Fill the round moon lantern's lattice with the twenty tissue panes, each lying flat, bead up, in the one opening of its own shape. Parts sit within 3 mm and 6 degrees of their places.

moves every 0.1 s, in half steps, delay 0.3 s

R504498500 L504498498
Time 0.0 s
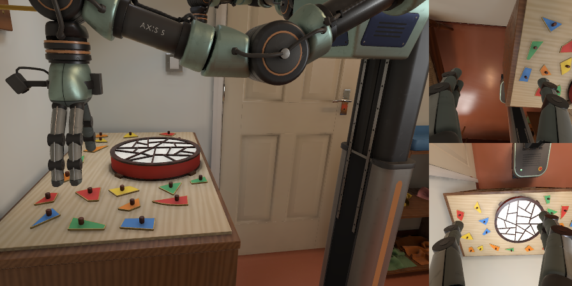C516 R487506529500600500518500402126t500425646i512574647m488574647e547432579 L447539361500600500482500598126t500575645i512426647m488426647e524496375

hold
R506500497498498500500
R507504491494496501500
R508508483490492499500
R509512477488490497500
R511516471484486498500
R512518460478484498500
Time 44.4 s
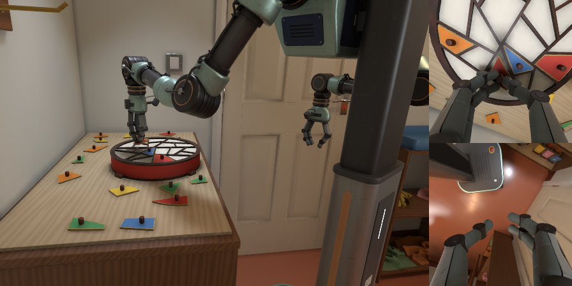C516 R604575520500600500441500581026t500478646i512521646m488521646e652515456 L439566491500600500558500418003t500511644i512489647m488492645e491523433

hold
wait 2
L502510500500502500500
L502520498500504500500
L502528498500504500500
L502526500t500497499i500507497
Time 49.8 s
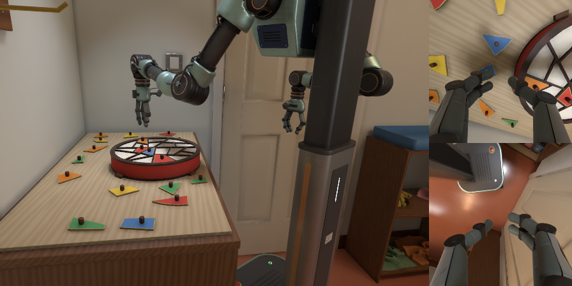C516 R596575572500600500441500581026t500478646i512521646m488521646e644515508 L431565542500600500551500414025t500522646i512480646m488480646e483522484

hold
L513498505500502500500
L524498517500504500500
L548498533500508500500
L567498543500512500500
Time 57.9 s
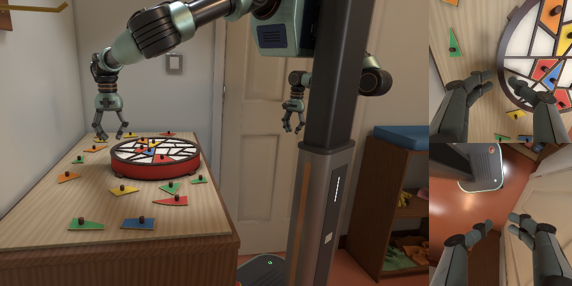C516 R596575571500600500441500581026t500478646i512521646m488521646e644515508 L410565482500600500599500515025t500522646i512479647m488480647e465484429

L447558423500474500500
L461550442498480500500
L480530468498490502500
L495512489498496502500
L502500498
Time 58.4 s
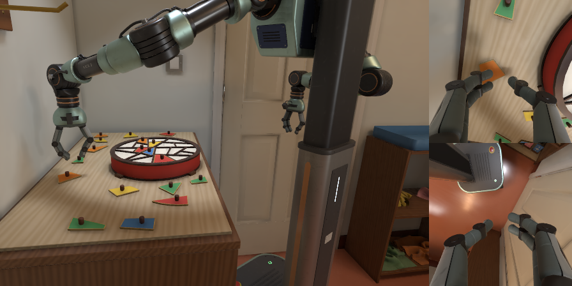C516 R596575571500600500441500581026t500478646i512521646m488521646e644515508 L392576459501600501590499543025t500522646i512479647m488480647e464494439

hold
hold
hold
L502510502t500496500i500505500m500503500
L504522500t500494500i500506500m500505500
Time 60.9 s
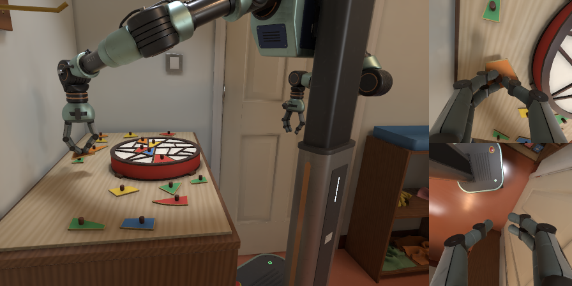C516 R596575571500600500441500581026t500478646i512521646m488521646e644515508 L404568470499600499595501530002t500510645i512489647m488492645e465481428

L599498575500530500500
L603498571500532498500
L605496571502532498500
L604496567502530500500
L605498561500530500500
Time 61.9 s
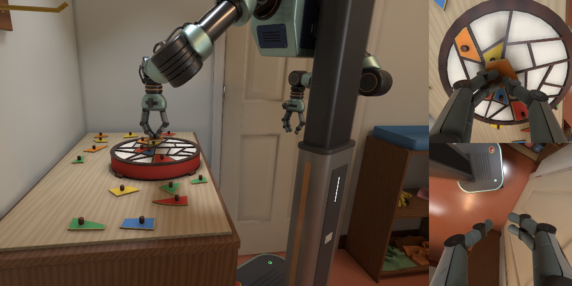C516 R596575571500600500441500581026t500478646i512521646m488521646e644515508 L454566504499600500598501478002t500510645i512489647m488493645e483506430

hold
hold
hold
L502498500
hold
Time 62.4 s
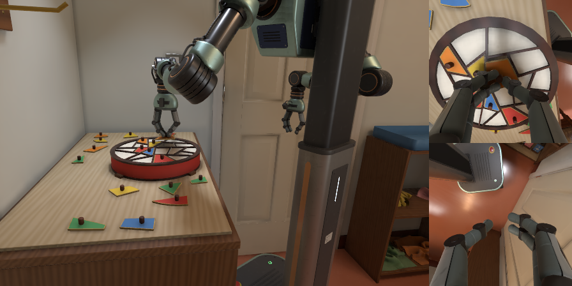C516 R596575571500600500441500581026t500478646i512521646m488521646e644515508 L459566507500600500596500474002t500510645i512489647m488493645e488512433

L502508500
L502518500500502500500
L502526500
L502528502
L502524502
L502516500
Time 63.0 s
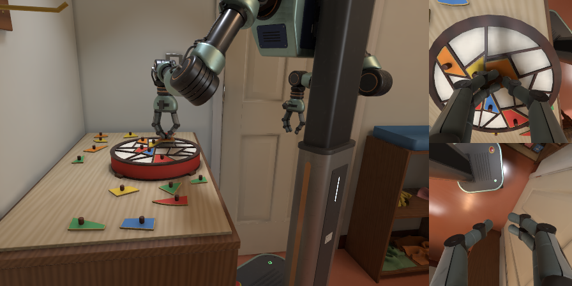C516 R596575571500600500441500581026t500478646i512521646m488521646e644515508 L459570507500600500596500473002t500510645i512489647m488493645e490513434

L502508500
hold
hold
Lt500496499i500507497
L500496500t500498500i500503499
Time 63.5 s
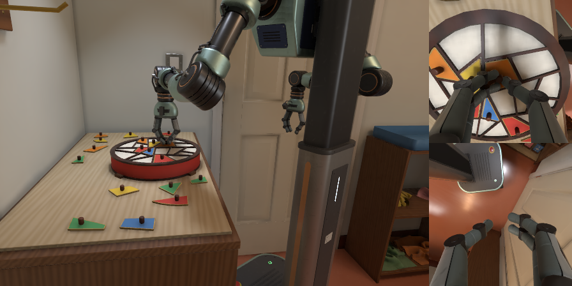C516 R596575571500600500441500581026t500478646i512521646m488521646e644515508 L459574507500600500596500473002t500510645i512489647m488493645e493516435

Lt500501500i500499500
L502494500t500502500i500498500m500498500
L502486502t500503499i500497500m500496500
L501474506500498500500t500504499i500496499m500495500
L494462523500490500500t500508500i500492500m500490501
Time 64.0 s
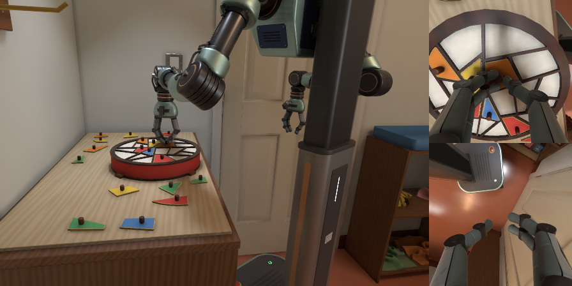C516 R596575571500600500441500581026t500478646i512521646m488521646e644515508 L459573507500600500596500473004t500512645i512487647m488493645e493516435

L487456542500476502500t500508501i500493500m500491502
L476468573500460502500m500492502
L471484598500446500500i500498500m500496501
L473494616500440498500t500501500
L476496623498436500500m500499500
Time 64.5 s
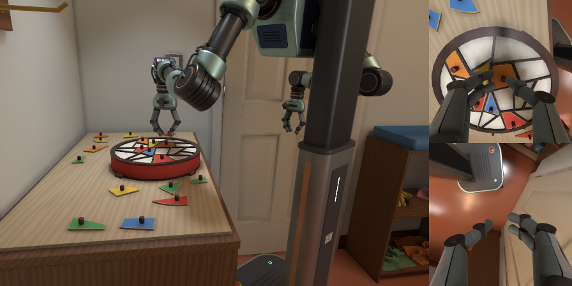C516 R596575571500600500441500581026t500478646i512521646m488521646e644515508 L456565515499600500599501489022t500521646i512480647m488482646e491520445

L481498621498436502500m500499500
L484498623500434502500
L487498620500434502500
L489500620500436502500
L495506619500436502500
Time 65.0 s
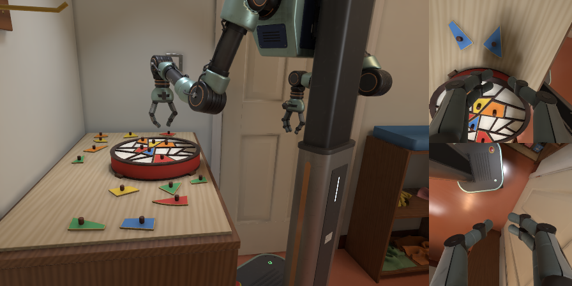C516 R596575572500600500441500581026t500478646i512521646m488521646e644515508 L450565546500600499590500543025t500521646i512479647m488480647e497529486

L499516619502436502500
L503534612502440502500
L506550604502444502500
L508554586500452502500
L506550568502462502500
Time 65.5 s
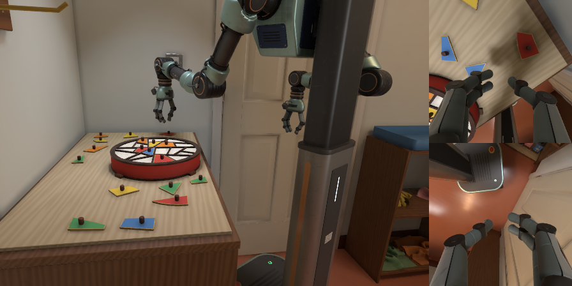C516 R596575572500600500441500581026t500478646i512521646m488521646e644515508 L449570579500600499549501587025t500521646i512479647m488480647e497519515

L504532540502476500500
L502516518502488500500
hold
hold
hold
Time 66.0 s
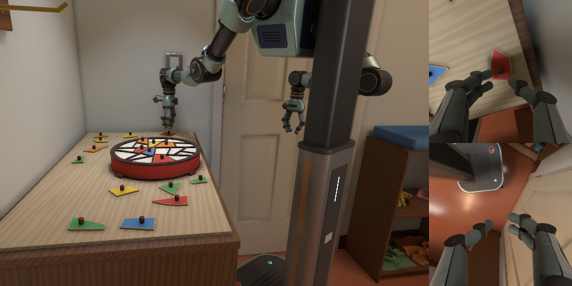C516 R596575572500600500441500581026t500478646i512521646m488521646e644514508 L450579592500600499527501596025t500521646i512479647m488480647e494508527

hold
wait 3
L502498496
hold
hold
L500498498
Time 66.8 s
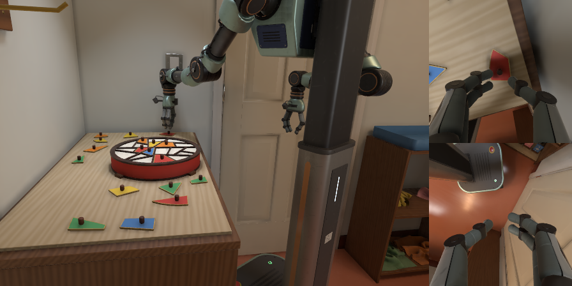C516 R596575572500600500441500581026t500478646i512521646m488521646e644514508 L450579592500600500527500596025t500521646i512479647m488480647e494508527

hold
L500502498t500495500i500506500m500505500
L502512498
L502522498t500495500i500506500m500505500
L502530498t500495500i500506500m500505500
L502530498t500495500i500506500m500505500
L502520498t500495500m500505500
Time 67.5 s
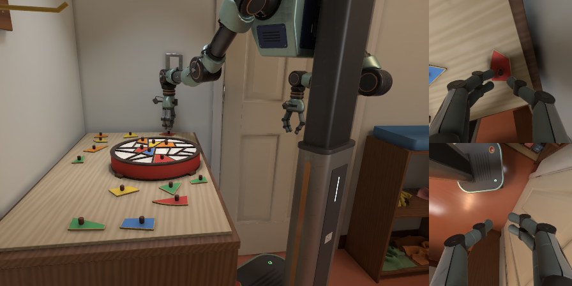C516 R596575572500600500441500581026t500478646i512521646m488521646e644514508 L450582592500600500527500596015t500517646i512484647m488484647e493508527

L500508498t500496499i500504499m500503499
Lt500494497i500506497m500504498
Lm500504498
Lt500494498i500507498m500504499
Li500507498
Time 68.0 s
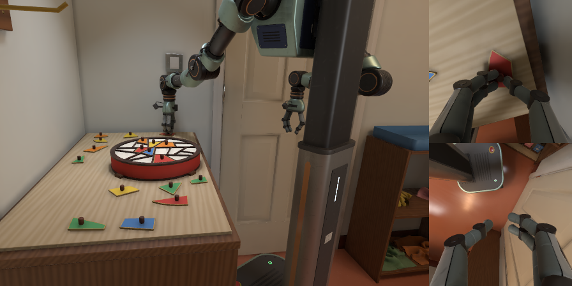C516 R596575572500600500441500581026t500478646i512521646m488521646e644514508 L450586592500600500527500596006t500512646i512489647m488489646e492506528

hold
L502496498
L502486498
L501470494500506500500
L500446480500522500500t500497498i500506497m500499500
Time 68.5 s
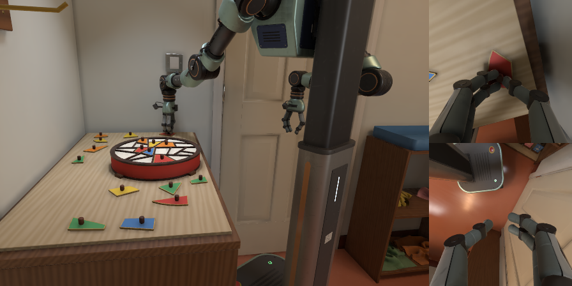C516 R596575572500600500441500581026t500478646i512521646m488521646e644514508 L450586592500600500527500596002t500511645i512489647m488494645e492507528

L500430460500542500500t500497499i500506498
L497426436500566500500
L497432416500586500500t500496498i500507497
L495452404500600500500t500495498m500501500
L493472400500606500500i500508497
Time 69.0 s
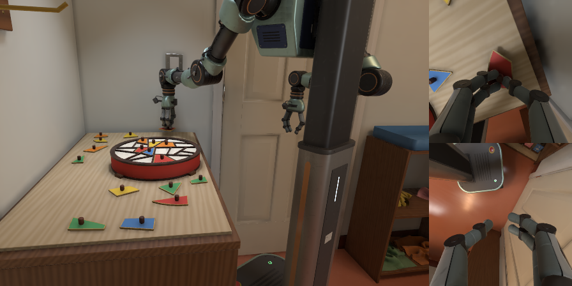C516 R596575572500600500441500581026t500478646i512521646m488521646e644514508 L449573585500600500552500585003t500511645i512489647m488493645e497515520

L493488398498610498500
L493496398498610498500
L495500400498610500500
L495500400500610500500
L495498398500610500500
